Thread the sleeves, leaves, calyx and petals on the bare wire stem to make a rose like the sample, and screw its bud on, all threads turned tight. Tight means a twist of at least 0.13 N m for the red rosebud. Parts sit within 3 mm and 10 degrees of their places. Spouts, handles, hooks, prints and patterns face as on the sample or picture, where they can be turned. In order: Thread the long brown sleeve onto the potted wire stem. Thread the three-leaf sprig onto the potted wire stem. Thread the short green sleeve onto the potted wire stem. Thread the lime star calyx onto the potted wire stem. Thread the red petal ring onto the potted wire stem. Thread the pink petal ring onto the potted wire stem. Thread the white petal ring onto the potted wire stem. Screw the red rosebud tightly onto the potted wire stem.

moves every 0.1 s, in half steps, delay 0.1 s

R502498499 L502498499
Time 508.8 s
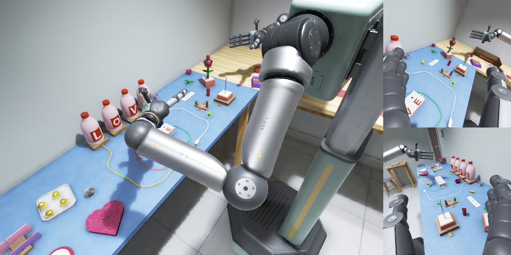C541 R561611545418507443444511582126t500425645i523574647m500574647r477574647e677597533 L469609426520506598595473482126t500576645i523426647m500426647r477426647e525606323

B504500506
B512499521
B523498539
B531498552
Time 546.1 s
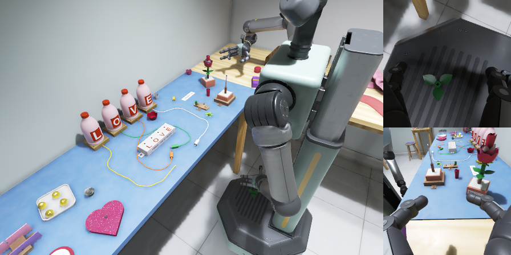C541 R560644574446526420417499556060t500460637i523602629m500538639r477603629e633591570 L589791452514583554596500474126t500573645i523398629m500429647r477398629e575680356

L493512487477496506500t500489500m500511500
L490514486471496509500t500491500m500511500
L490514486469494510500t500492500m500511500
L491512488469494510500t500494500m500511500
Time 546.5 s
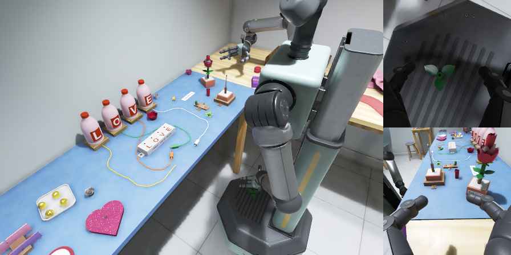C541 R560644574446526420417499556060t500460637i523602629m500538639r477603629e633591570 L587794449508592538597501477102t500561645i523398629m500442647r477398629e577681359

L493514487468494510500t500494500m500511500e504510542
L493514487468494510500t500494499m500511497e496514549
L493516487468494510500t500493500m500511493
L493516489471496509500t500492500m500511489
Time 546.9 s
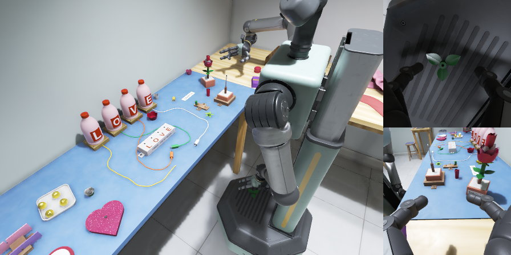C541 R560644574446526420417499556060t500460637i523602629m500538639r477603629e634591570 L585798446500599516598503481081t500555645i523398629m500456645r477398629e578683367

L494514491477496508500t500491499m500511486
L496516491485498506500t500491496m500510490
L496520491493498504500t500491493m500510495
L496514493t500491490m500503498
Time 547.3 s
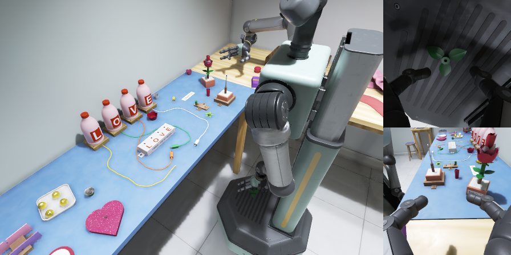C541 R560644574446526420417499556060t500460637i523602629m500538639r477603629e634591570 L583801444494600501598506483058t500545644i523398629m500469631r477398629e579684377

L497506497t500490487m500504499
Lt500490489m500504499
Lt500491493
Lt500493497m500502500
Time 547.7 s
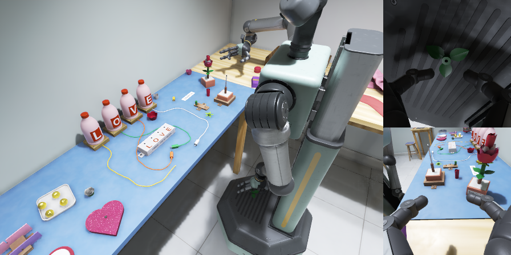C541 R560644574446526420417499556060t500460637i523602629m500538639r477603629e634591570 L583803443494600501598506483040t500533630i523398629m500475630r477398629e578684379

Lt500501504m500501500
Lt500499502i500502502m500510496r500502502
L500500500t500497500i500499500m500500501r500499500
Lm500499501
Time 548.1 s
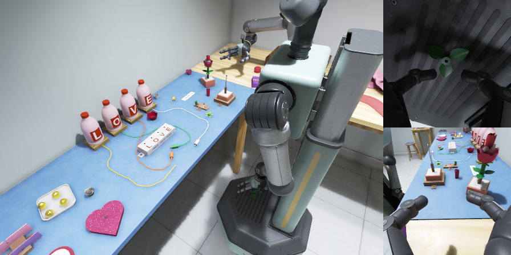C541 R560644574446526420417499556060t500460637i523602629m500538639r477603629e634591570 L583803443494600501598506483033t500530631i523398630m500480629r477398630e578684379

hold
hold
Lm500499500
Li500498498r500498498e487504499
Le477506498
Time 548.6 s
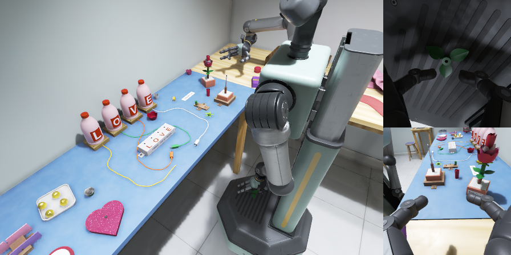C541 R560644574446526420417499556060t500460637i523602629m500538639r477603629e634591570 L583803444494600501598506483032t500526629i523399631m500477631r477399631e578684379

L500500500500502500500e475508498
L500500502500506498500e482506501
L500500502500510498500
L499502502500518498500
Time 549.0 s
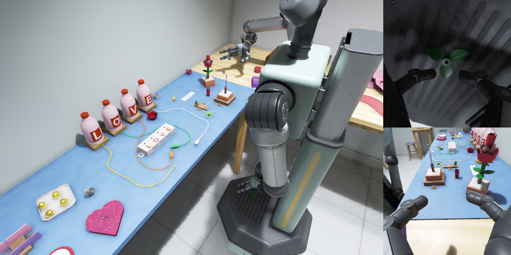C541 R560644574446526420417499556060t500460637i523602629m500538639r477603629e634591570 L583803444494600501598506482032t500526629i523399631m500476631r477399631e574686379

L499504504500526498500
L498506507500532498500
L500504506499534496500
L498504507499534496500
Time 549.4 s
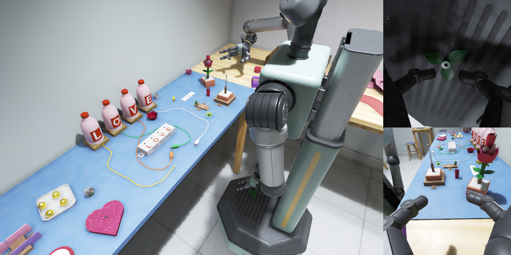C541 R560644574446526420417499556060t500460637i523602629m500538639r477603629e634591570 L582804445495600501593505464032t500526629i523399631m500476631r477399631e571686379

L500506506500532498500
L499506504500530498500
L499506504500526498500
L500506502501518498500
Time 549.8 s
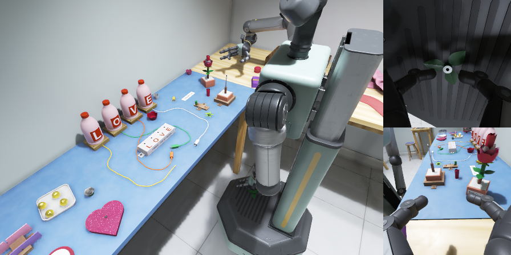C541 R560644574446526420417499556060t500460637i523602629m500538639r477603629e634591570 L582805446497600500582502442032t500526629i523399631m500476631r477399631e567687381

L500508502501510498500
L500510498e490502511
L502510500e489502513
L500506500
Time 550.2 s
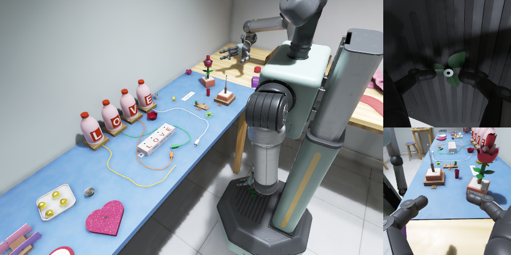C541 R560644574446526420417499556060t500460637i523602629m500538639r477603629e634591570 L582807447499600501576501435032t500526629i523399631m500476631r477399631e565688383

L500502500
hold
hold
hold
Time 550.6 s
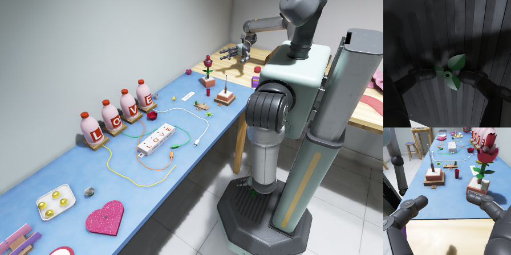C541 R560644574446526420417499556060t500460637i523602629m500538639r477603629e634591570 L582808447499600501576501435032t500526629i523399631m500476631r477399631e564688384

hold
L500498498
L500496498
L500498498
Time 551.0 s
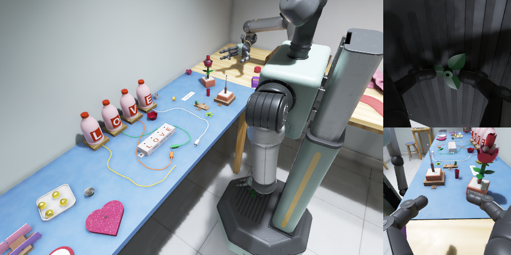C541 R560644574446526420417499556060t500460637i523602629m500538639r477603629e634591570 L582808447499600501576501435032t500526629i523399631m500476631r477399631e564688384

L500500498
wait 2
Lt500497500i500498498m500504500r500498498
Lt500493500m500507500
Lt500490500m500510500
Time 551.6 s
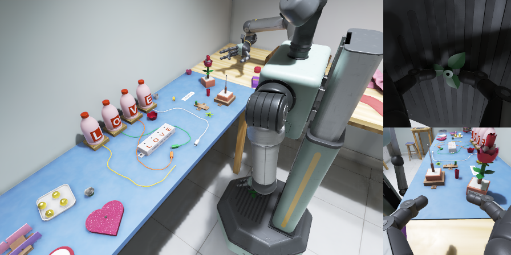C541 R560644574446526420417499556060t500460637i523602629m500538639r477603629e634591570 L582808446499600501576501435031t500526629i523399631m500477631r477399631e564688383

Lt500489500i500498498m500510500r500498498
Lt500491500m500505500
Lt500497500
Lt500504499i500498498m500503498r500498498
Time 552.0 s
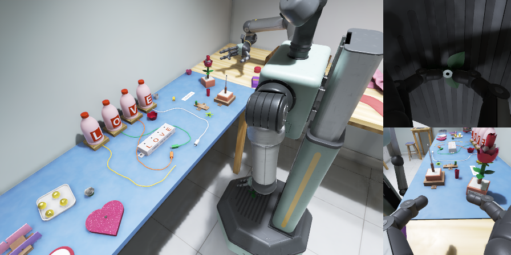C541 R560644574446526420417499556060t500460637i523602629m500538639r477603629e634591570 L582808446499600501576501435011t500516629i523400631m500486631r477400631e564688383

Lt500503498i500501501m500507496r500501501
Lt500501497i500505504m500508495r500505504
Lt500498498i500507505m500505497r500507505
L500496498t500495498i500507505m500505499r500507505
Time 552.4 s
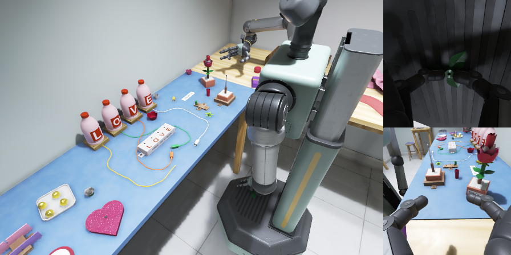C541 R560644574446526420417499556060t500460637i523602629m500538639r477603629e634591570 L582808446499600501576501435010t500518628i523402633m500490628r477402633e564688383

L500488498i500507505r500507505
L500482498i500507504r500507504
L500478500t500496499i500507504m500504499r500507504
L500476500t500497500i500506503m500503499r500506503
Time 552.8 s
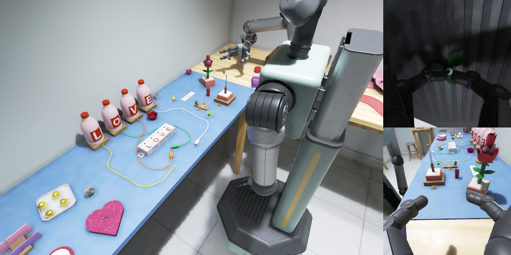C541 R560644574446526420417499556060t500460637i523602629m500538639r477603629e634591570 L582806446499600501576501435003t500514627i523410639m500494628r477410639e564688381

L500474500t500499503i500484488m500495503r500484488
L500480498i500487491r500485489
L500490498t500500502i500487491r500485489
Li500493494
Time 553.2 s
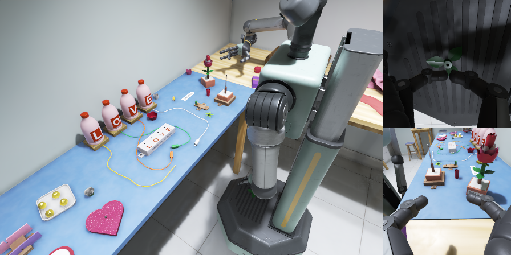C541 R560644574446526420417499556060t500460637i523602629m500538639r477603629e634591570 L582801446499600501576501435002t500512628i523404635m500492629r477404634e563688378

hold
Lt500502502m500497502
Lt500510510i500499499m500486511
Lt500535519m500463518
